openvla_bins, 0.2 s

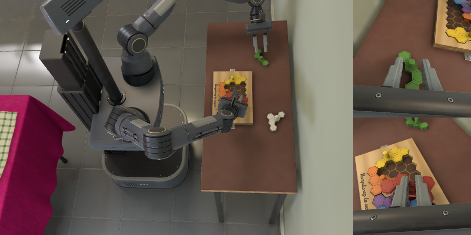R 261 -84 1732, 37 -44 82, 92 29 -26, 11. L 380 -305 1851, 13 98 15, -99 12 9, 30. Base. Camera 2386, -13 -43 -89

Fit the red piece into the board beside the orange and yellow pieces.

128 115 134 124 115 102 0 128 128 128 128 128 128 69 128 128 128
